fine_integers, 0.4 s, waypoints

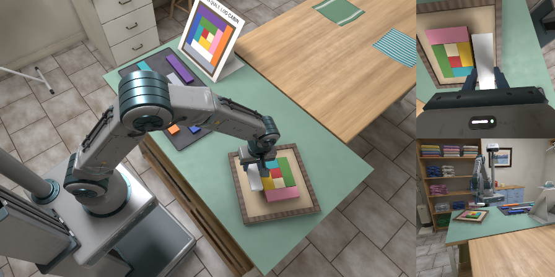R 460 -301 122, 0 0 -100, -80 60 0, 39. Base. Camera 64 -461 973, 38 35 -86, 69 -73 1
46006,-30087,12214,-14002,28108,-20,3863,0,0,0

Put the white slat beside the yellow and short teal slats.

46009,-31050,12203,-14027,28113,-82,3460,8,1,2
